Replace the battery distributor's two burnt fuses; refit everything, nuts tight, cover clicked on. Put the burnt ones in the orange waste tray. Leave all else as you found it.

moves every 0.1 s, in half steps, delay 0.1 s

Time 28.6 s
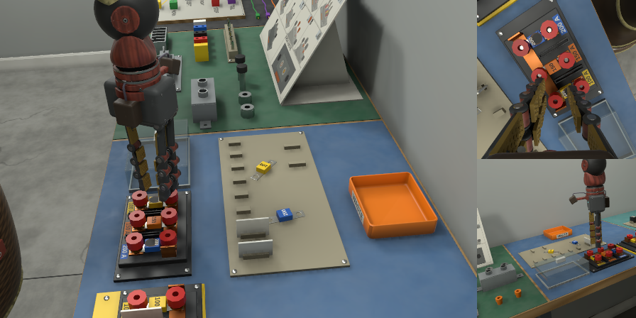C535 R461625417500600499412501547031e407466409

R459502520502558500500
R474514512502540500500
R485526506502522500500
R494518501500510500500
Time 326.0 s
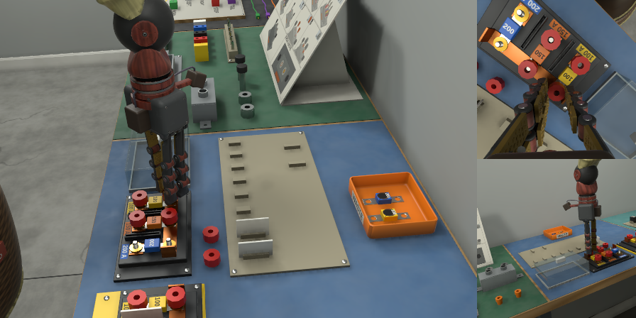C535 R466632422500600500434500575023e414472413

hold
hold
hold
R496496497500490498500
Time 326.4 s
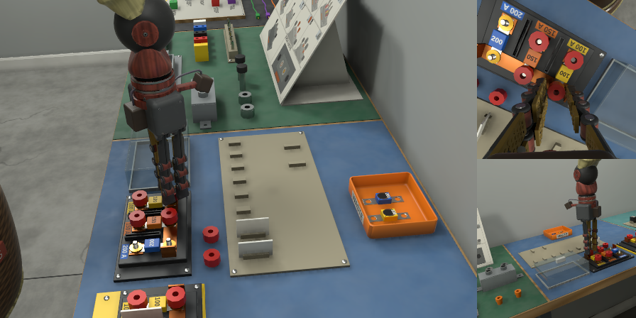C535 R466632423500600500443500582030e414472413

R496496497500450498500
R496496497500406500500
R498496500500386500500
R498496500500382500500
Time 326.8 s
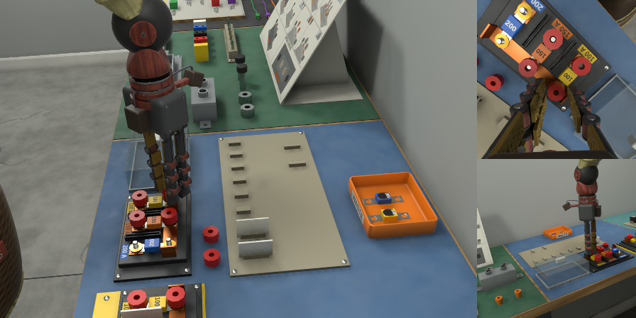C535 R466632423501600500417501556030e413472413

R498496498500380500500
R498496498500380500500
R498496498500382500500
R496496497500382500500
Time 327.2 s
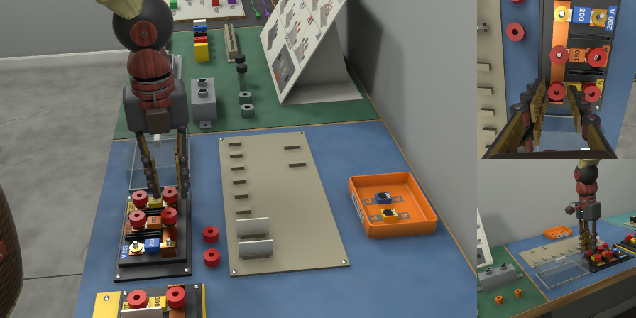C535 R466632423501600500405501470030e413472413

R498496498500380500500
R498496500500380500500
R498496500500382500500
R498498498500382500500
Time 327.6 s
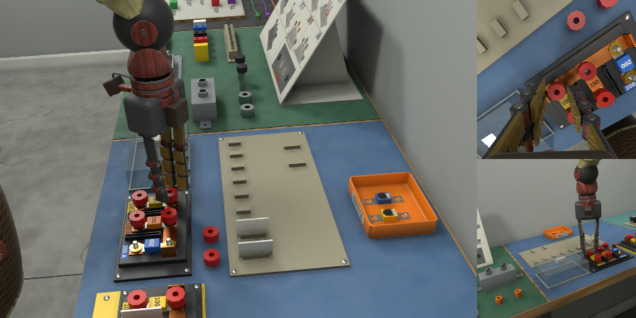C535 R466632423500600500464500407030e413472413

R498498498500380498500
R498496498500380498500
R498496498500382500500
R498496498500382500500
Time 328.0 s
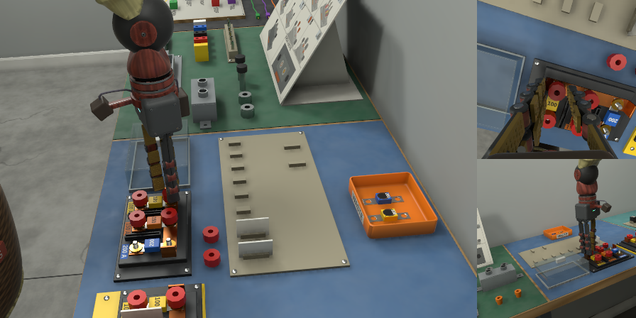C535 R466632423501600501550500413030e413472413

R498496500500380500500
R496496499500380498500
R496496499500382498500
R498496498498382500500
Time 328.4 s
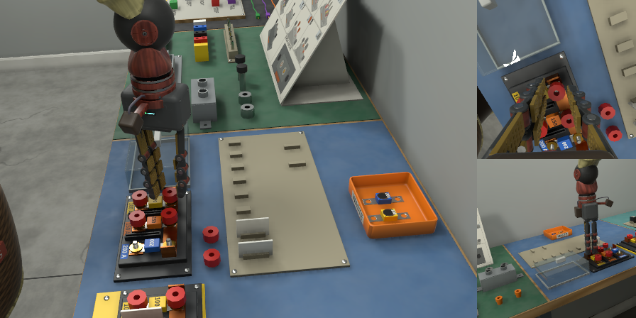C535 R466632423500600501599500485030e413472413

R500498498498380500500
R498498498500382500500
R496498497502382500500
R498498498500390500500
